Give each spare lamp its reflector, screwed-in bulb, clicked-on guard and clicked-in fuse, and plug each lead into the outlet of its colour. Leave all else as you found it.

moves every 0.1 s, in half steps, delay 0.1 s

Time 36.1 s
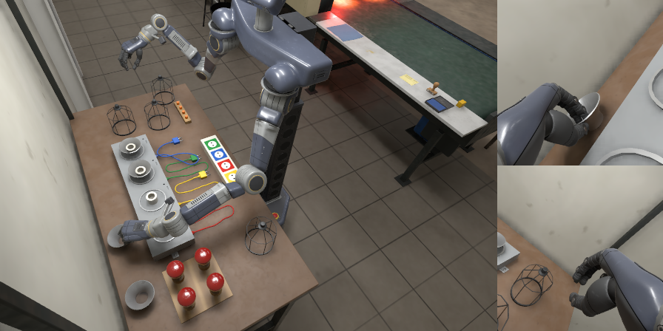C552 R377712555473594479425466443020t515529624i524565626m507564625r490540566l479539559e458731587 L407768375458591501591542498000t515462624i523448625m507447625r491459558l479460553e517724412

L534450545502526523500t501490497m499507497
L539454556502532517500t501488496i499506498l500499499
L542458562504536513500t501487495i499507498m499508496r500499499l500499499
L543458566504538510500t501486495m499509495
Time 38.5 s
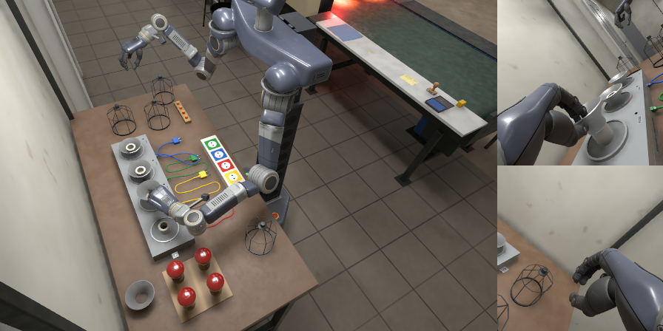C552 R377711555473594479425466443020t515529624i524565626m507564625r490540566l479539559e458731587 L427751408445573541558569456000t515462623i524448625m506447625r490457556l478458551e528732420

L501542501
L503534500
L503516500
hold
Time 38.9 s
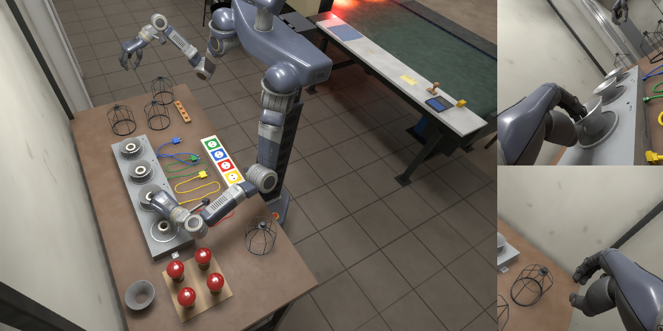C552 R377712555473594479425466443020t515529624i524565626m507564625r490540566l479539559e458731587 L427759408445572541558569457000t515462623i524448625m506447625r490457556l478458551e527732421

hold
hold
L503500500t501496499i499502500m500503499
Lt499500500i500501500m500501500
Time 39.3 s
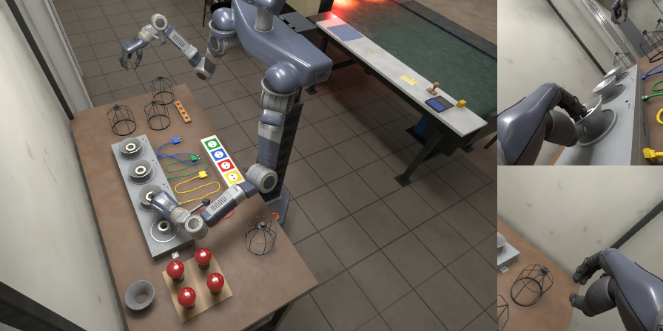C552 R377711555473594479425466443020t515529624i524565626m507564625r490540566l479539559e458731587 L427760408444572541558569457000t515462623i524448625m506447625r490457556l478458551e527733421

Lt500502500i500499500m500499500
Lt500503500i500497500m500497500
Lt500503500i500496500m500496500
Lt500508500i500490500m500490500r500501502l500501501
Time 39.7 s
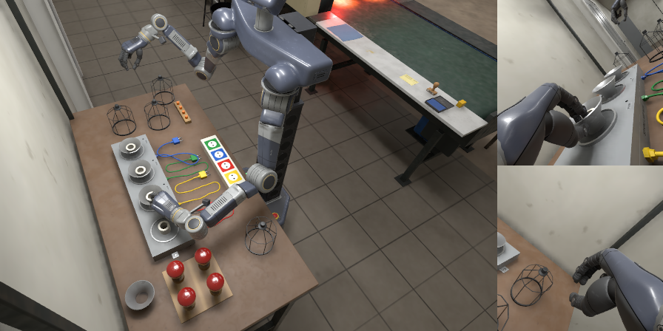C552 R377711555473594479425466443020t515529624i524565626m507564625r490540566l479539559e458731587 L427760408444572541558569457004t515465624i524446625m506445626r490457556l478458551e527733421

Lt500512501i500485500m500486500r500502506l501503503
Lt500509501r500501504l501502505
hold
Lr500501505l500500502
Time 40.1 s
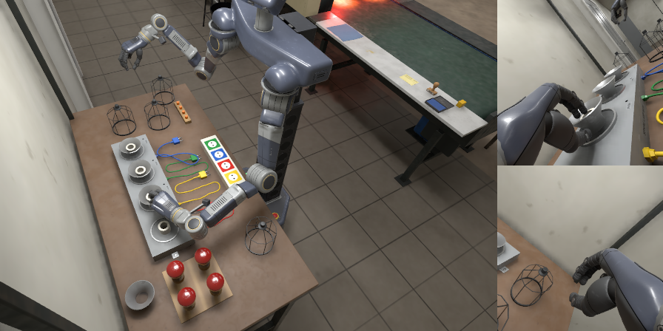C552 R377711555473594479425466443020t515529624i524565626m507564625r490540566l479539559e458731587 L427760408445572541558569457028t514475624i524432625m506432626r490459560l479461554e527733421

Lr500501505l500500502
hold
L503496500r500500502l500500502
L506492497
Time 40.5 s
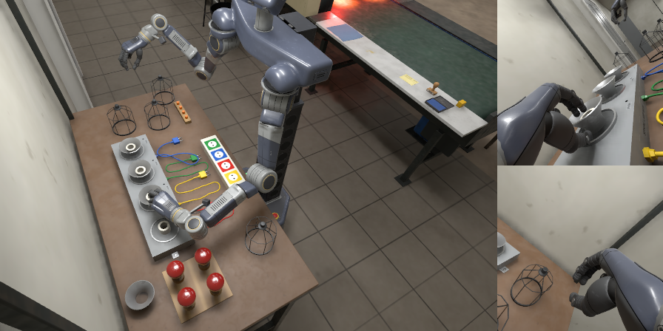C552 R377711555473594479425466443020t515529624i524565626m507564625r490540566l479539559e458731587 L427760408445572541558569457032t514477625i524430625m506430626r490460565l478461557e527733421

L519474485500498500500l501500502
L538448467500494500500e530498494
L539436457499484499500
L525444457499472496500
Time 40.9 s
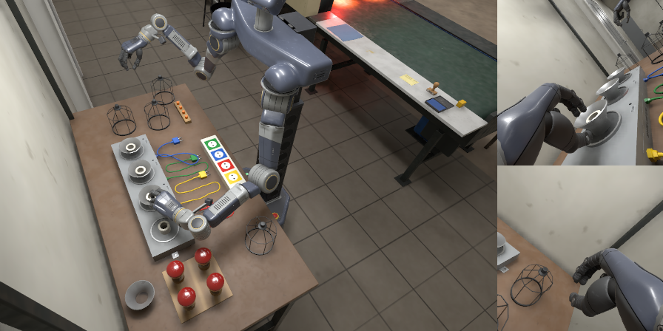C552 R377712555473594479425466443020t515529624i524565626m507564625r490540566l479539559e458730587 L431754404444572540559569458032t514477625i524430625m506430626r490460566l479461559e530733420

L511456462499466496500
L504460463499464499500
L501464463499464499500
L501468463499464496500
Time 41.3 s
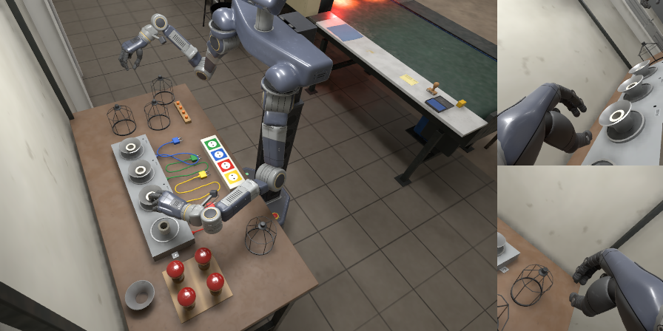C552 R377711555473594479425466443020t515529624i524565626m507564625r490540566l479539559e458730587 L434744396439574527568567470032t514477625i524430625m506430626r490460566l479461559e536735425

L501470460499462496500
L501474460500462497500
L501480458500464497500e508504509
L500484456499464496500
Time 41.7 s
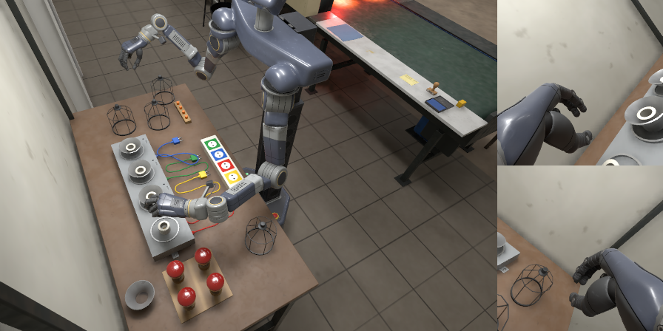C552 R377711555473594479425466443020t515529624i524565626m507564625r490540566l479539559e458730587 L434737386436576508576565490032t514477625i524430625m506430626r490460566l479461559e538737429

L501488455499464496500
L501492455500464497500
L500496453500462497500
L498502455500462497500
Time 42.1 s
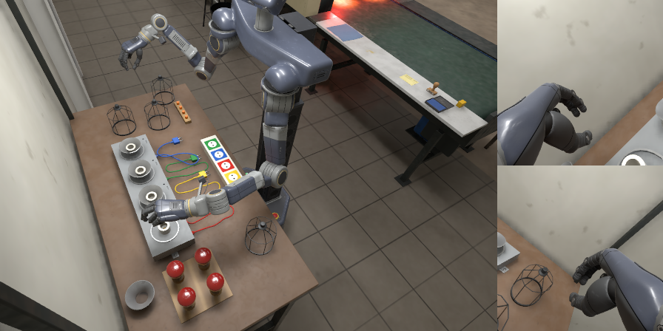C552 R377711555473594479425466443020t515529624i524565626m507564625r490540566l479539559e458730587 L434735374439578489577562514032t514477625i524430625m506430626r490460566l479461559e538738430

L498506455500464497500
L500512456502464496500
L500518459502462496500
L500522462500462497500
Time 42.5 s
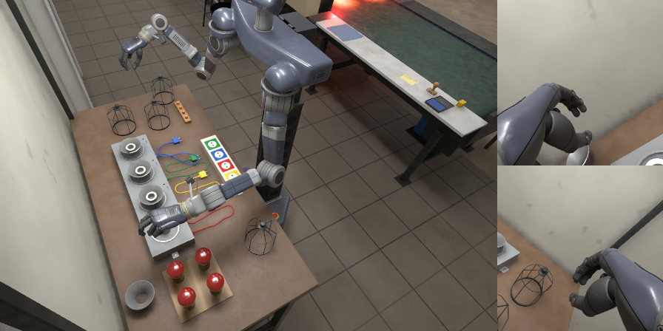C552 R377711555473594479425466443020t515529624i524565626m507564625r490540566l479539559e458730587 L433736363447580473572560536032t514477625i524430625m506430626r490460566l479461559e535738431

L500528465500464497500
L500532465503462497500
L499538467503462497500
L499542467503462497500
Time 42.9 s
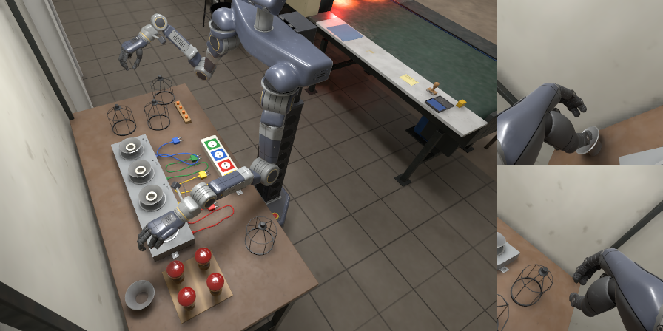C552 R377711555473594479425466443020t515529624i524565626m507564625r490540566l479539559e458730587 L433742355458582461560557556032t514477625i524430625m506430626r490460566l479461559e529739435

L499542467503462497500
L499542470503462497500
L499542467503464497500
L498544466503464497500
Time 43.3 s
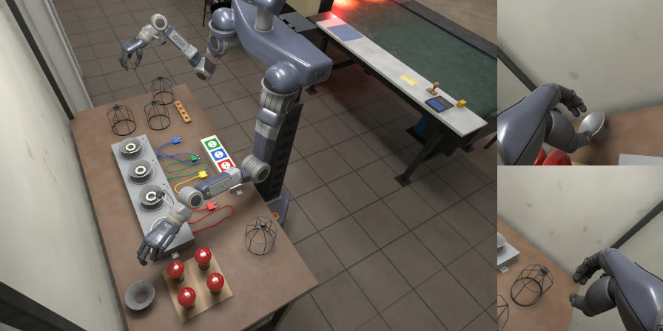C552 R377711555473594479425466443020t515529624i524565626m507564625r490540566l479539559e458731587 L433752347472584453543555572032t514477625i524430625m506430626r490460566l479461559e520739437

L498538469501470499500
L496530476500484500500
L499520484500494500500
hold
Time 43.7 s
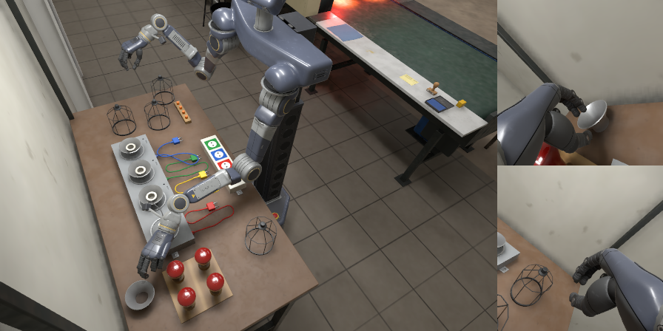C552 R377712555473594479425466443020t515529624i524565626m507564625r490540566l479539559e458731587 L432761341482585450528553580032t514477625i524430625m506430626r490460566l479461559e512736434

hold
L503498500
hold
L502504496t501494500i500505500m500506500
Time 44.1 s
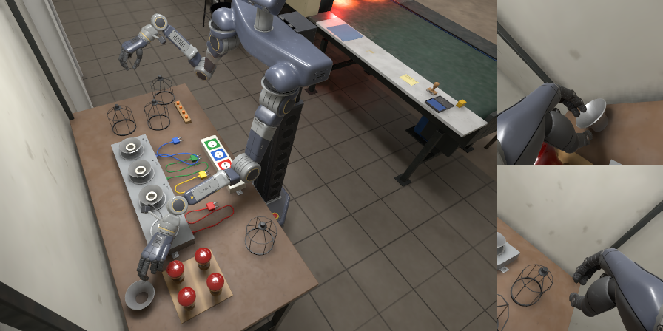C552 R377711555473594479425466443020t515529624i524565626m507564625r490540566l479539559e458731587 L432762340483585450528553580032t514477625i524430625m506430626r490460566l479461559e512735434

L499512490
L496524482t500494500i500505500m500506500
L495538474t500495500i500505500m500506500
L495536474t500496500i500505500m500506500
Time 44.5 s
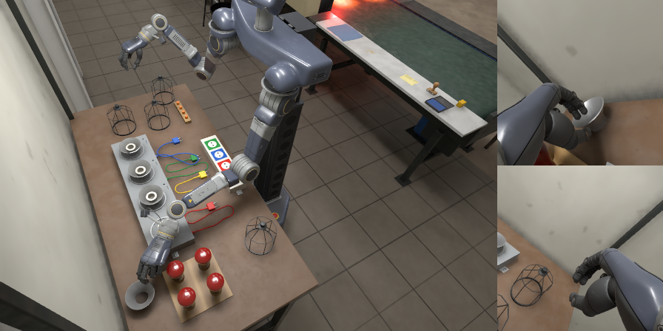C552 R377711555473594479425466443020t515529624i524565626m507564625r490540566l479539559e458731587 L431766337483585450528553580019t515470625i524435625m506437626r490460566l479461559e510734432

L496524484t500495500i500505500m500506500
L499510493t500495500i500505500m500506500
Lt500495500i500506500m500506500
Lt500495500i500506500m500506500
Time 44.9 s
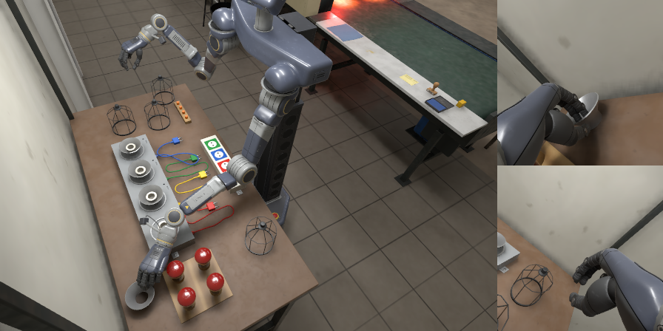C552 R377711555473594479425466443020t515529624i524565626m507564625r490540566l479539559e458731587 L430771334483585450528553580006t515464625i524442626m506444626r490460566l479461559e508732429

Lt500495500i500506500
Lt500498500i500503500m500502499
Lt500492497i499503498m499504497r500500499l500500499
Lt501486494i498505497m499507496r500500497l500500497
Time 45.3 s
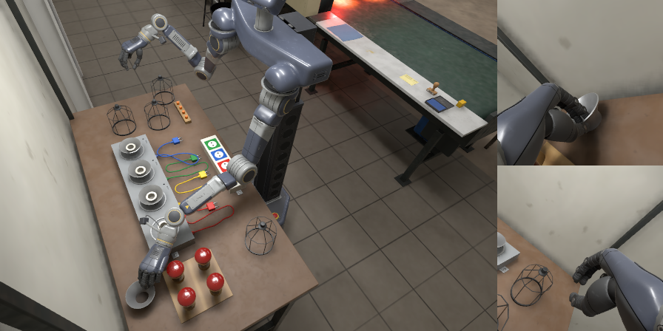C552 R377711555473594479425466443020t515529624i524565626m507564625r490540566l479539559e458731587 L430771334483585450528553580000t515462625i524446626m507447626r490460566l479461559e508732429

Lt501487495
Lr500500497l501500497
Lt501489496r500500497
Lr500500497l501499498
Lr500500497l500500498
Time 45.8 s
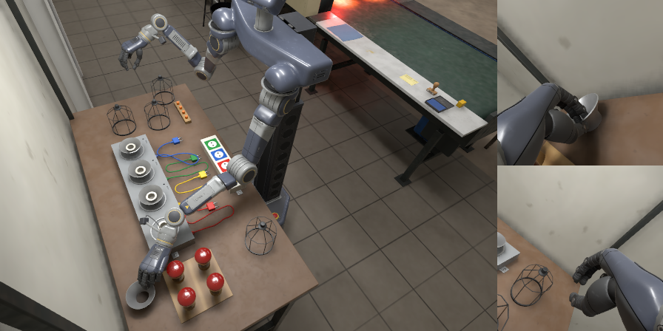C552 R377712555473594479425466443020t515529624i524565626m507564625r490540566l479539559e458731587 L430771334483585450528553580000t515461624i523447625m506448626r490460562l479461556e508732429

hold
L501496501r500499497l500500498
L501492501
L503470506494498503500
L505440514484498507500r499499499l500499499
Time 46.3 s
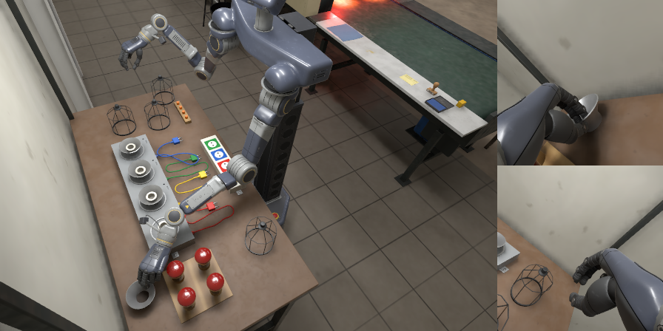C552 R377711555473594479425466443020t515529624i524565626m507564625r490540566l479539559e458731587 L430770334483585450528553580000t515461624i523447625m506448625r491459558l479460553e508732429

L506420533481496507500
L510416554487492504500t501489496r499499499l500499499e522520529
L511422570493492501500t501487495i499506498m500508496r500499499l500499499
L511432578496490501500t501485494i498507497m499509495
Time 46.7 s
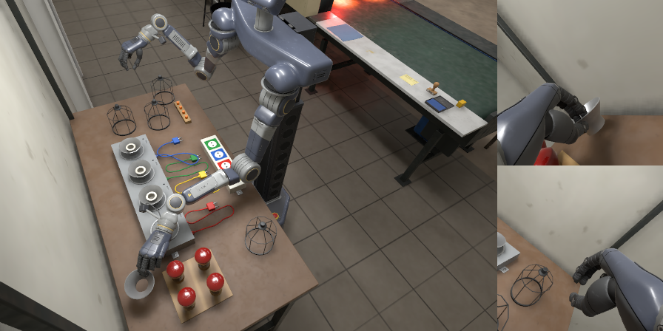C552 R377711555473594479425466443020t515529624i524565626m507564625r490540566l479539559e458731587 L431757339481579441523562575000t515460624i524446625m506448626r490459557l479459552e512736435

L510446587497490500500m499509495r500499499
L513462595497490500500
L516478601496490501500
L514492605496490501500
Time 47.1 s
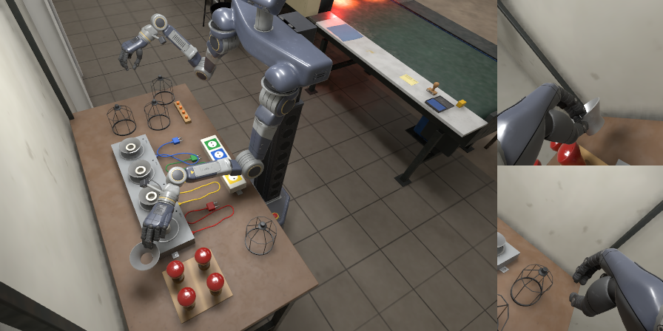C552 R377712555473594479425466443020t515529624i524565626m507564625r490540566l479539559e458730587 L433743359486576437517564575000t515460624i523446625m506448626r490458556l478459551e516740443

L514498605496490501500
L514500605496490498500
L514512594496492498500
L511534572497494500500
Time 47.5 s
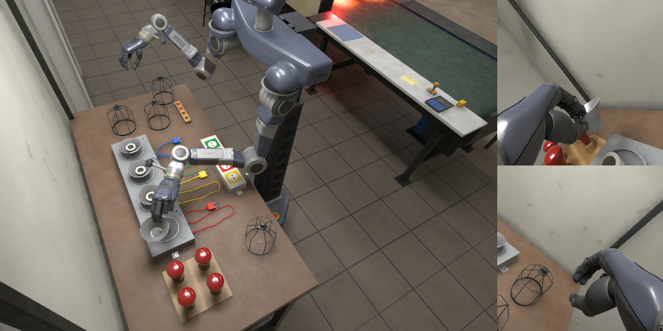C552 R377712555473594479425466443020t515529624i524565626m507564625r490540566l479539559e458730587 L436741382490574434511567573000t515460624i523446625m506448626r490457556l478459551e520742450

L507540545499494501500
L505530520
L503518503
L501508499501500499500
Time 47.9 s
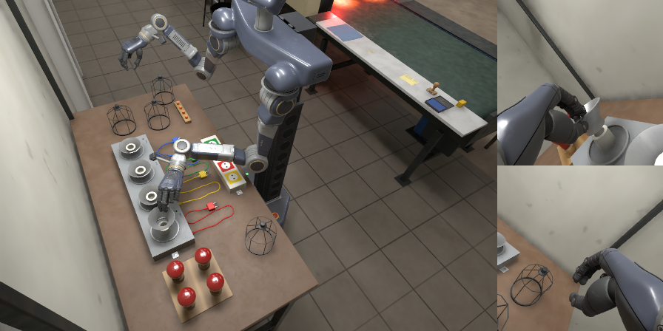C552 R377712555473594479425466443020t515529624i524565626m507564625r490540566l479539559e458730587 L438748393492573432508569572000t515460624i523446625m506448626r490457556l478459551e523743453

hold
hold
hold
hold
L503498497
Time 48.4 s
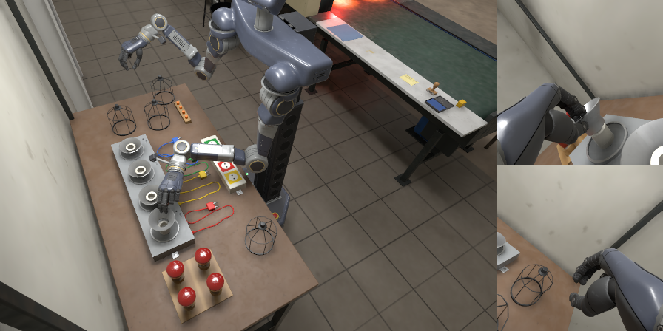C552 R377712555473594479425466443020t515529624i524565626m507564625r490540566l479539559e458730587 L438749393492573432509568573000t515460624i523446625m506448626r490457556l478459551e523743453

hold
hold
hold
L500502500496498498500
L499504501492494494500
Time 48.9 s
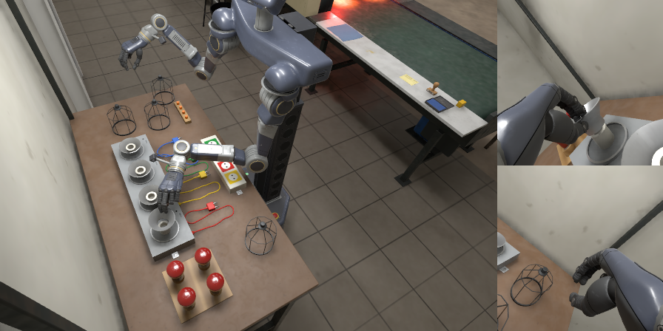C552 R377712555473594479425466443020t515529624i524565626m507564625r490540566l479539559e458730587 L438749393492573432509568573000t515460624i523446625m506448626r490457556l478459551e523743453

L497504500490492493500
L497504500492492494500
L500506500494494497500
L503506500
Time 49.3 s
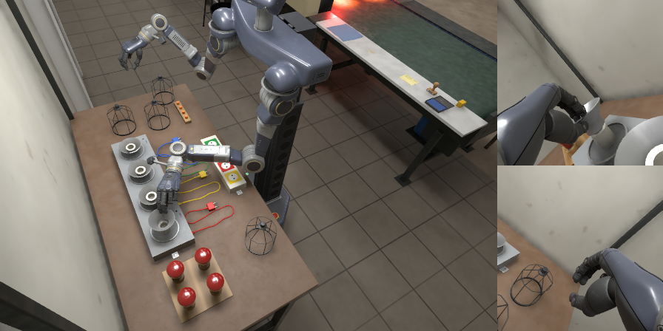C552 R377712555473594479425466443020t515529624i524565626m507564625r490540566l479539559e458730587 L437750393499569428508572569000t515460624i523446625m506448626r490457556l478459551e519742451

L504512499
L503518500
L503532500t500486495i499507498m499510495r500499500
L503542500
